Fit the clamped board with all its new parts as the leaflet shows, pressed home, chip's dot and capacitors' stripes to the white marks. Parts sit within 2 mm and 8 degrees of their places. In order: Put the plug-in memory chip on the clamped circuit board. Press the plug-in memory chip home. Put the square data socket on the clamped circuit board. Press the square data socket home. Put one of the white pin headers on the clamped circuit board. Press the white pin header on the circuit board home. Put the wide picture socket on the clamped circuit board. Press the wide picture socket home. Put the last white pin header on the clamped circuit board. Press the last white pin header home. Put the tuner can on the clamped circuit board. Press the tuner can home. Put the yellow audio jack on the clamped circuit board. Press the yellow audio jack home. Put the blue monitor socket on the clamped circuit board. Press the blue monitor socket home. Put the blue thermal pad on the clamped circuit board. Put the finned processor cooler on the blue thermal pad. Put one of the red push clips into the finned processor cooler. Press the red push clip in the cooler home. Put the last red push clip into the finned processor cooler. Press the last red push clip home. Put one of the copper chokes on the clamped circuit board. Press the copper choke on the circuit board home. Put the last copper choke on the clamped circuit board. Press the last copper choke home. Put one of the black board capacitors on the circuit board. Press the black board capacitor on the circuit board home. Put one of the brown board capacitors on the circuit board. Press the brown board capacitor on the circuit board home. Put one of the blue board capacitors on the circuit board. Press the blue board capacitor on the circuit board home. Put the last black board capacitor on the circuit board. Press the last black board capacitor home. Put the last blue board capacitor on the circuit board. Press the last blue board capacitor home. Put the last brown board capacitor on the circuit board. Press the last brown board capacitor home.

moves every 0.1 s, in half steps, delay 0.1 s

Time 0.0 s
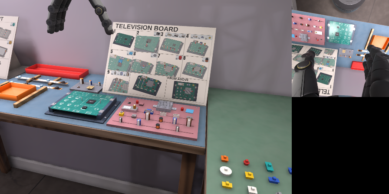C526 R449529436500600501401500514152t500408676i530590678m500590678r470590678e434398339

hold
Ri500503499r500503499
Ri500513494r500513494
Ri500520490r500520490
Ri500527483r500527483
Ri500521485r500521485
Ri500513490r500513490
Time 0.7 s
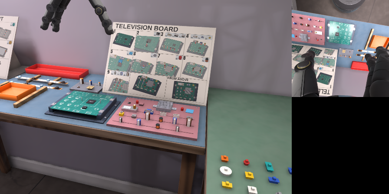C526 R449529436500600501401500514152t500407676i530615665m500590678r470615665e434398339

Ri500507494r500507494
hold
Ri500501499r500501499
R506504500500492500500t500504500m500497500
R516512499500482502500t500507500m500493500
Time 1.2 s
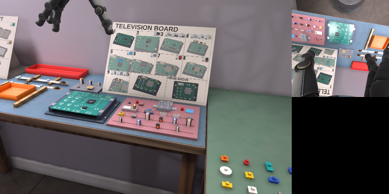C526 R449529436500600501401500514152t500408676i530625657m500590678r470625657e434398339

R526520498498474502500t500510500m500490500
R528522498498470502500t500510499m500490499
R528522498498470502500t500509499m500490499
R526522498500470502500t500508500m500490500
R528520498500472502500t500507500m500490500
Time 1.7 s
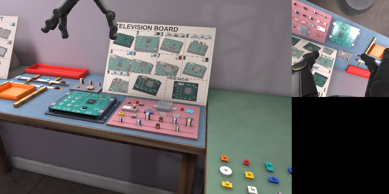C526 R455534435498600499401498490129t500422676i530625657m500574678r470625657e440401340

R526520498498472502500t500506500m500490500
R528522498498472502500t500507500m500489500
R526522498498470502500t500507500m500489500
R528520498500470502500t500508499m500489500
R526520498500472502500t500509499m500489500
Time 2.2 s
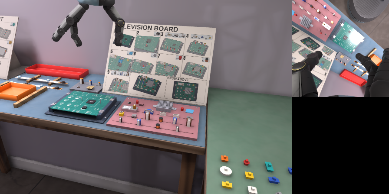C526 R462540435497600497407496465103t500432676i530625657m500558678r470625657e448405342

R526522498500472500500t500509500m500489498
R526522498498472500500t500509500m500489492
R526522500498472502500t500509500m500489487
R526522498498472502500t500509500m500490485
R526524498500472502500t500509499m500490490
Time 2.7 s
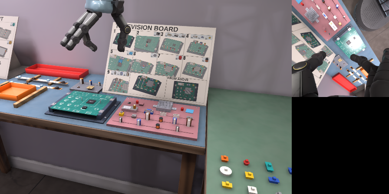C526 R469545434496600495419494442071t500444676i530625657m500539667r470625657e455410344

R524522498500474502500t500510494m500490495
R524524498498476502500t500511489m500490499
R524526498498476500500t500511485m500489500
R520528498500476500500t500510487m500489500
R520526498500476502500t500509492m500493500
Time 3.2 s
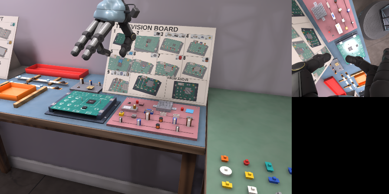C526 R475551434496600493434493425038t500462663i530625657m500523660r470625657e463415345

R520526498500478502500t500507497m500495500
R520528498498478500500t500506500m500496500
R518528499500480500500t500505501
R516530499500480500500t500507501
R518530499500482502500t500509500
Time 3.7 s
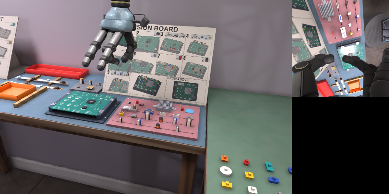C526 R480558434497600492450492414020t500472658i530625657m500515660r470625657e469420347

R516530499498484502500t500506500
R514530499500486500500t500505500
R512530499500486500500t500505500
R510530499500486500500t500505500
R512532501500488500500t500501499i500499501m500497499r500499501e523526506
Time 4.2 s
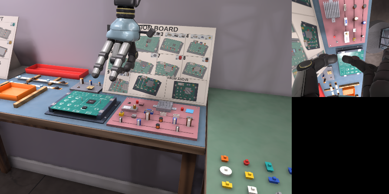C526 R483566433497600491463490408011t500480658i530625657m500515660r470625657e474426349

R510534499500488500500t500503498i500494505m500493497r500494505e534532499
R508534499500490500500t500500499i500500499m500499499r500500499e534532499
R508532499500492500500t500501500i500502498m500503501r500502498
R506532500500492500500
R504534500500492500500
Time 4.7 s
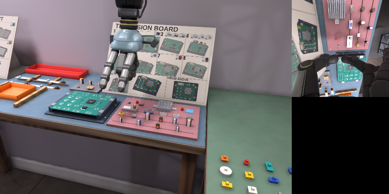C526 R486575433497599490472490405007t500482657i530624657m500513659r470624657e481433350

R506534500
R504532500500496500500e516524505
R502532498e528532498
R502532498500498500500e528532498
R502532500
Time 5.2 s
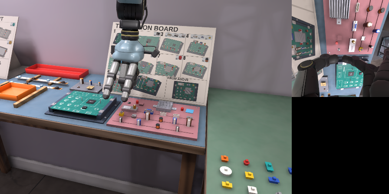C526 R487583433498599490476489404009t500483658i530625656m500515660r470625656e485440351

R500522502
R500510500
hold
hold
R498500500
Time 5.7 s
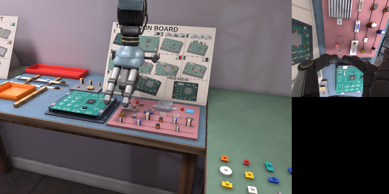C526 R487587433498599490476489404009t500483658i530625656m500515660r470625656e487443352

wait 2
R500502500
R500512500
R500524500
R500530500
R502526500502500500500
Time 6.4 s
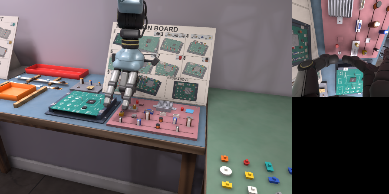C526 R487590433498599490476489404009t500483658i530625656m500515660r470625656e488445353

R502518498
R500512498
R498510500
R498510500
R500508500
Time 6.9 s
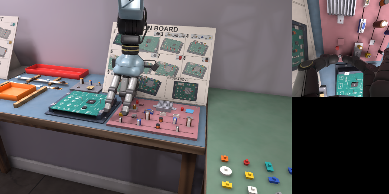C526 R487594433498600490476490403009t500483658i530625656m500515660r470625656e488447354

R500506500
hold
Rt500502500m500498500
Rt500505500m500495500
hold
Rt500504501m500495500
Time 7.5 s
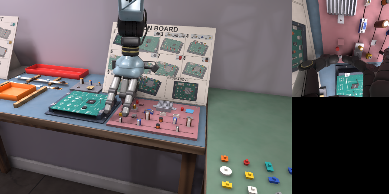C526 R487595433498600490476490403005t500485657i530625656m500513660r470625656e488448355

Rt500504501m500495500
Rt500499500i500499501m500499500r500499501
Ri500497503m500499499r500497503
Ri500495504r500495504
Rt500501499i500495504m500498499r500495504
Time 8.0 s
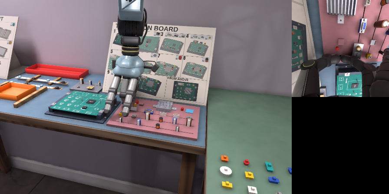C526 R487595433498599490476490403000t500487658i530624657m500510660r470624657e488448355

Ri500496503r500496503
hold
hold
R500500500t500501500i500499501r500499501
R500496500
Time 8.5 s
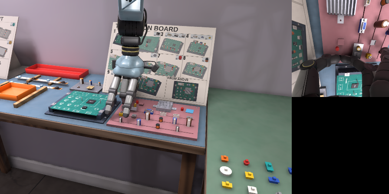C526 R487595433498599490476490403000t500487658i530619662m500510660r470619662e488448355

R500490500
R500480500
R498470498
R492464497
R481462489502500500500
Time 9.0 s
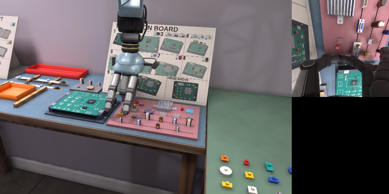C526 R487592433498600490476490403000t500487658i530618662m500510660r470618662e488445353

R467462483
R446472470504500500500
R429482461506498500500
R414492454506498500500
R410496451506500498500
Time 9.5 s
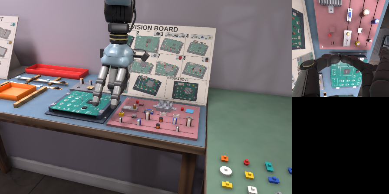C526 R477584427498600494476494403000t500487658i530618662m500510660r470618662e482434349

R410500451506500498500
R416500454506500500500
R433504461504500502500
R450510472502500502500
R469518482502500500500
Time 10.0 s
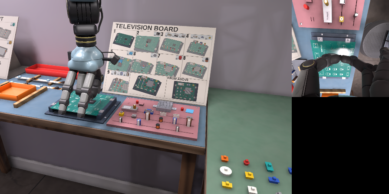C526 R455584416500600500476500403000t500487658i530618662m500510660r470618662e471423348

R483520491
R494516496
hold
hold
hold
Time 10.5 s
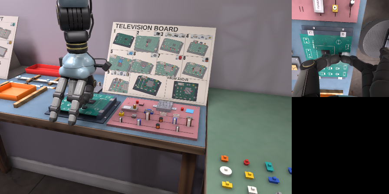C526 R451588414500600500476500403000t500487658i530618662m500510660r470618662e468423351

hold
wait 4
R500504500
R500506500500498500500
R500506500
R500504500
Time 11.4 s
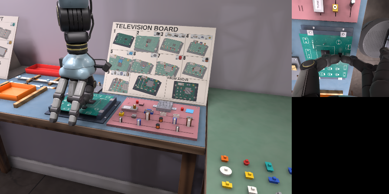C526 R451588414500600500477500403000t500487658i530618662m500510660r470618662e468423351

hold
R500504500
hold
R500504500
hold
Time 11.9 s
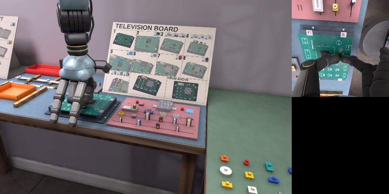C526 R451589414500600500477500403000t500487658i530618662m500510660r470618662e468424352

hold
hold
Rm500499500
Rt500500499m500499500
Rt500499500m500501500
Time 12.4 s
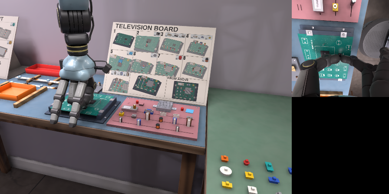C526 R451590414500600500477500403000t500487658i530618662m500510660r470618662e468424352

hold
Rt500498500m500502500
Ri500503497m500502500r500503497
R500496500t500499500i500505496m500502500r500505496
R500492500i500505496r500505496
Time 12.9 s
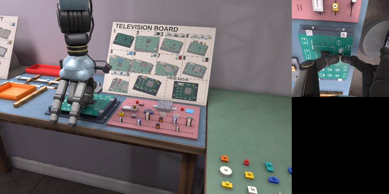C526 R451590414500600500477500403003t500485658i530619661m500512660r470619661e468424352

R500490500500516500500t500504500i500504497m500496500r500504497
R500494500500544500500t500505500m500495500
R500498500500566500500t500505500i500501499m500495500r500501499
R500502500500574500500t500500499m500499499
R502502500498574500500t500500499i500498502m500498499r500498502
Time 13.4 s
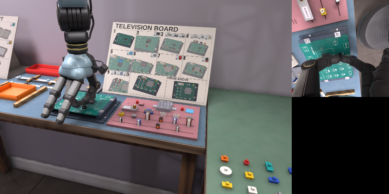C526 R451588414500600501447501415000t500489658i530624657m500509661r470624657e465421353

R502500500498572500500i500497502r500497502
R502500500500556498500t500501500i500497503r500497503
R500504500500530498500i500498502r500498502
R500510500500508500500
R502514500i500500499r500500499
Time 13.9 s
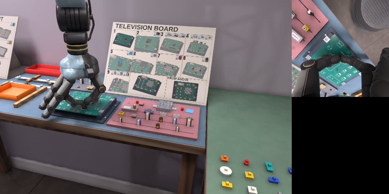C526 R451589414501600500415501448000t500488658i530622660m500509660r470622660e457419357

R500514500i500501499r500501499
R500518500i500501499r500501499
R500520500
hold
hold
hold
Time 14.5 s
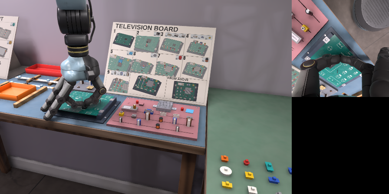C526 R451590414500600501415500448000t500489656i530619662m500509658r470619662e458420358

R500506500t500504499i500502498m500492498r500502498
R500496500t500510496i500499500m500483492r500499500
R500486500t500515491i500497502m500475484r500497502
R502478500500500500500t500516490i500497502m500474482r500497502
R506476498500510500500t500510493i500503498m500482487r500503498
R514480497500522502500t500499498i500509493m500497496r500509493
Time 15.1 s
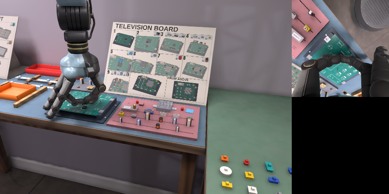C526 R452587414500600500414500448000t500490657i530611668m500507659r470611668e457419356

R528488498500542504500t500492501m500509501
R542494497500562506500t500491502i500505496m500510502r500505496
R554500494501582508500i500505496m500508502r500505496
R560500491501594510500i500505496r500505496
R563500489499598510500i500505496r500505496
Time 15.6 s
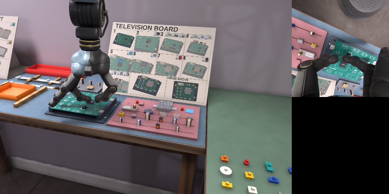C526 R461585413496600502400496497011t500482658i530620661m500516660r470620661e459417352

R566500491501600510500
R564502491503600508500i500502498r500502498
R565500489504598506500
R564500491506598504500
R564500491508598503500i500503497r500503497
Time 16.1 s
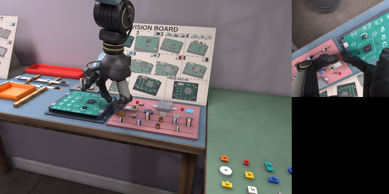C526 R477585411493599510435488575013t500481658i530622659m500517660r470622659e463417348

R559502489510598503500
R557504490510594501500
R549512490506580502500
R538520495504562500500
R524528498504540500500
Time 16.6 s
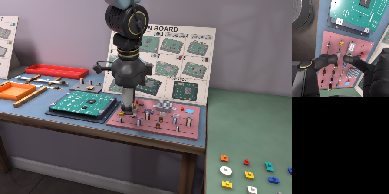C526 R492587408502598519509481598013t500480658i530622659m500517660r470622659e462417348

R514530497502522500500
R506520498
hold
R498500500
hold
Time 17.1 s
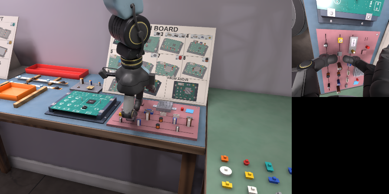C526 R495591408505598520523479595013t500480658i530622659m500517660r470622659e464420352

hold
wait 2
R500506502502500498500
R500510502
R500514502
R500512500
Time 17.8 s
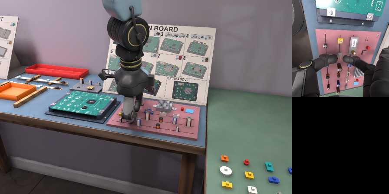C526 R495593408506598521523478595013t500480658i530622659m500517660r470622659e464421352

R500510500
hold
R500502500
Rt500502500i500502498m500498500r500502498
Rt500505500m500495500
Rt500505500m500495500
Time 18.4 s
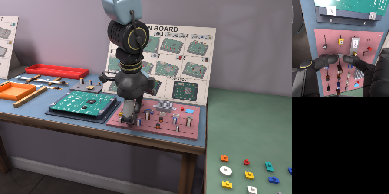C526 R495594408506598521523478595012t500481658i530622659m500516660r470622659e465422353

Rt500505500i500503497m500495500r500503497
Rt500500499m500499499
Ri500502498r500502498
hold
Ri500502498r500502498
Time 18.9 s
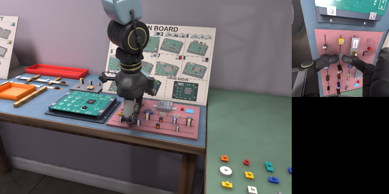C526 R495594408506598521523478595007t500483658i530621661m500514661r470621661e465422353

hold
hold
Ri500503497r500503497
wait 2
R500498500
R500494500
R500486500
R498480500
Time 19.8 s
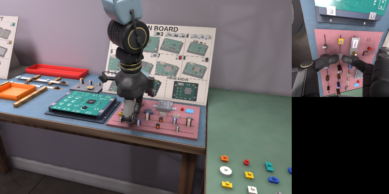C526 R495594408506598521523478595007t500483658i530617663m500513660r470617663e465422353

R494472500
R488468499
R472470498
R452476496
R425488494
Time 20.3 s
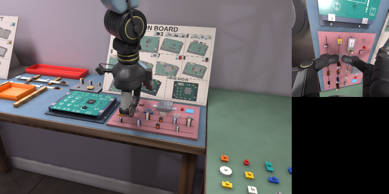C526 R492587408506598521523478595007t500483658i530617663m500513660r470617663e460417350

R405494495
R395500494498500500500
R395500494
R409500495
R427502494
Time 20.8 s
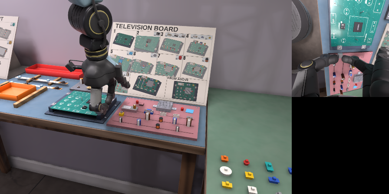C526 R469586407506598521523478595007t500483658i530617663m500513660r470617663e446411354

R456508495
R474512498
R490510501
R498504500
hold
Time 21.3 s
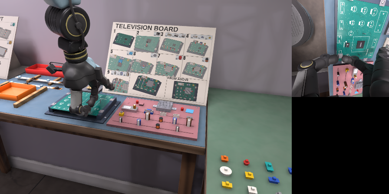C526 R458588406506598520523479595007t500483658i530617663m500513660r470617663e440411357

hold
hold
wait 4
R496504500
R496508500500502500500
R496508500
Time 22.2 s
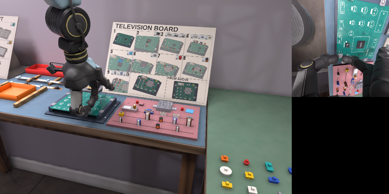C526 R458588406506598520523479595007t500483658i530617663m500513660r470617663e441411357

hold
R500504500
R500504500
R500506500
hold
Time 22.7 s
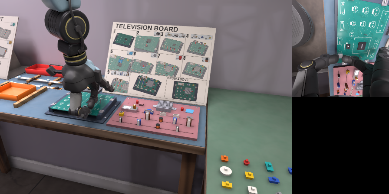C526 R457590406506598520524479595007t500483658i530617663m500514660r470617663e441412358

hold
R500500500
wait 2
Ri500503497r500503497
Rt500499500m500501500r500506495
Rm500502500r500508493
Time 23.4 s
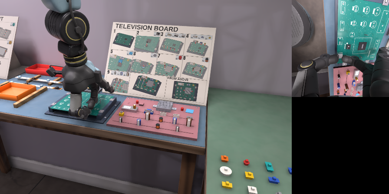C526 R457590406506598520524479595007t500483658i530617664m500514660r470617664e441413359

Rt500498500i500505496m500503500r500509492
Rt500499500r500505496
Rr500504496
R500496500i500505496r500502498
R500486500i500505496
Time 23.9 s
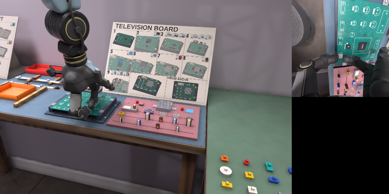C526 R457590406506598520524479595011t500482658i530618663m500516660r470624658e441413359

R500484500496500500500t500504500i500505495m500496500
R498492500492500503500t500505500m500495500
R496500502488500503500i500503497m500495500
R498502500488500503500t500504500m500495500
R496502502488500503500t500504500m500495500
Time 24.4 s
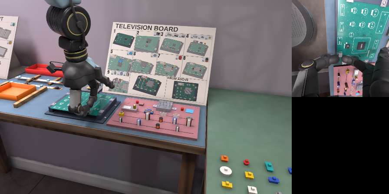C526 R457588406505599516524483596003t500485658i530620661m500512660r470625657e437411359

R496504500486500503500m500496500
R498504500488500503500t500504500m500497500
R498506500t500500499i500503497m500498499r500498502
R500508500t500500499i500502498r500497503
R502512502m500497498r500497503
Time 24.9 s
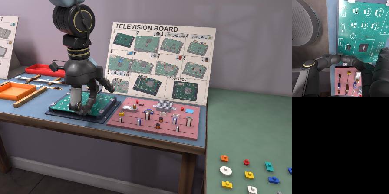C526 R456589406502600507524493597000t500489658i530620661m500509661r470625657e432413364

R500516500r500499501
R500518500i500503497m500498500
R500518500t500501501
hold
hold
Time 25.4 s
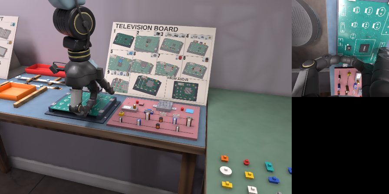C526 R456590406502600507524492597000t500488656i530617663m500508658r470623659e432414365

hold
R500506500t500504500i500504496m500492498r500499501
R500496500t500510496i500502498m500483491r500496503
R500488498t500516491i500499501m500474483r500493505e486492495
R500480500t500516490m500474481r500493505
R508476501500494500500t500510493i500503497m500482487r500499501
R520478500500488500500t500498499i500505496m500499496r500506496
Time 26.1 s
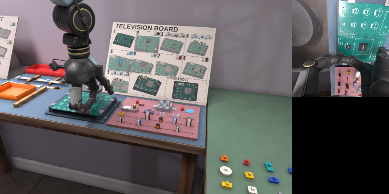C526 R456587406502600507524492597000t500490657i530615665m500506659r470615664e430413364

R542488501500474500500t500489501i500505496m500512500r500509493
R562496503500462500500t500489501i500506495m500513501
R583500506498448500500i500505496m500511502
R595500505500440500500i500505496
R603500506500436500500i500505496r500501499
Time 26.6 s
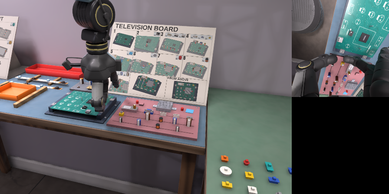C526 R471585407500600507492493599016t500479657i530621661m500519660r470624658e440413359

R611500506500432500500i500503497
R613502507500430500500t500499501
R613500507500430500500
R613500505500432500500
R611500508500432500500
